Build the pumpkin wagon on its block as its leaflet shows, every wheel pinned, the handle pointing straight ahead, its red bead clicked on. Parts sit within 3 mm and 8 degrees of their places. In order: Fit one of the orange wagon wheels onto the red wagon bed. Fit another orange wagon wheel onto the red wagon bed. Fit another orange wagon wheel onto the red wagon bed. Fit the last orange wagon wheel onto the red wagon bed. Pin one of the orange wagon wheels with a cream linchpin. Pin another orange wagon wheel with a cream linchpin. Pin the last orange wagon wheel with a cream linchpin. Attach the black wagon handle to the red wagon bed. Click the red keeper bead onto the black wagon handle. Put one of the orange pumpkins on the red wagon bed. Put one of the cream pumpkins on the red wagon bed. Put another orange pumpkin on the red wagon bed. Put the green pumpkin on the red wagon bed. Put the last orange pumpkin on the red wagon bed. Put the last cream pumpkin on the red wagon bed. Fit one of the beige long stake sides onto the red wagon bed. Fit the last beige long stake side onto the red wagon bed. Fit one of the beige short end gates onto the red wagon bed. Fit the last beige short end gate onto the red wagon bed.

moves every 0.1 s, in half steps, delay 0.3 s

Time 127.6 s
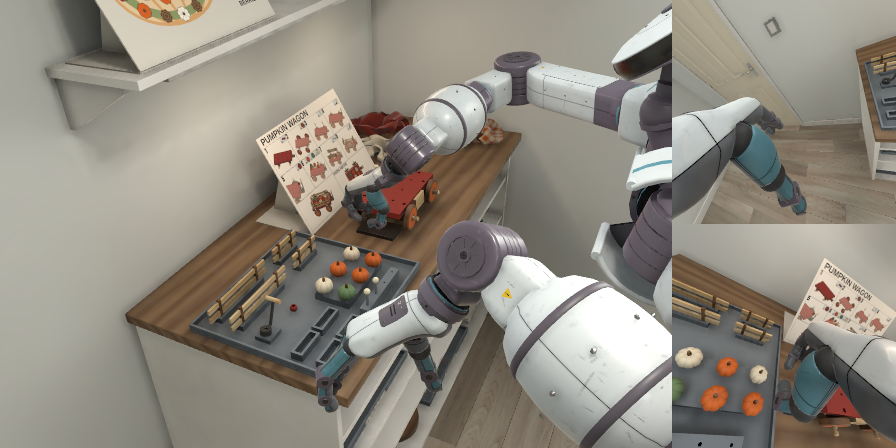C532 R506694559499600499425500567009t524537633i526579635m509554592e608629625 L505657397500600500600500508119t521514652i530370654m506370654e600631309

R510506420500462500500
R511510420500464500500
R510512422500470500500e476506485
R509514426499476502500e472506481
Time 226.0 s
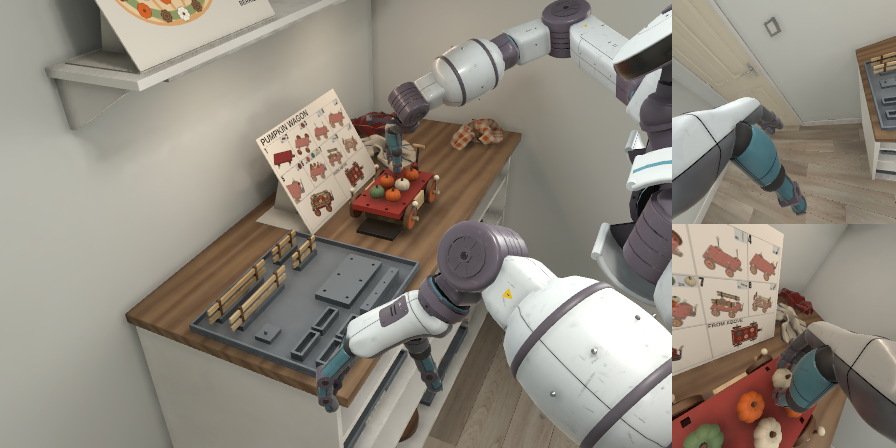C532 R531691636500600500499500600032t521531653i534584655m509584654e639602635 L505657396500600500600500508119t521514652i530370654m506370654e600632309

R500506500
R500504500
hold
hold
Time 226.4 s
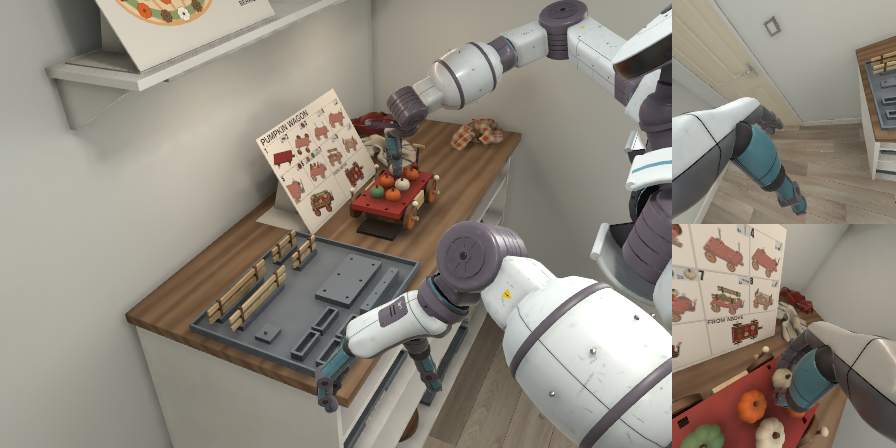C532 R531693637501600501499499600032t521531653i534583655m509584654e637603635 L505657396500600500600500508119t521514652i530370654m506370654e600632309

hold
R500508500t501513497i499494498m500494498
R500514500t500504499i500498499m500498499e494500499
Rt500499500i500501500m500501500
R500502500
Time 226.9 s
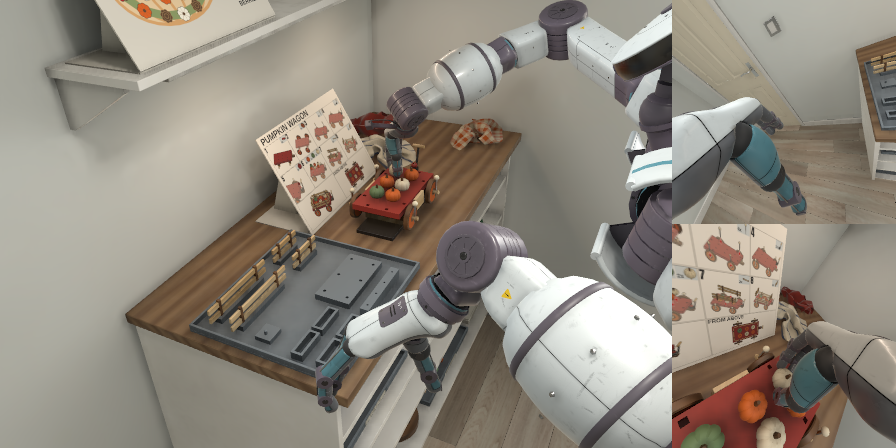C532 R531694637501600501499499600032t521531653i534583655m509584654e637603635 L505657396500600500600500508119t521514652i530370654m506370654e600632309

Ri500501500m500501500
Rt500499500i500501500m500501500
Rt500497500i500503500m500503500
R500496500t500493500i500507500m500506500
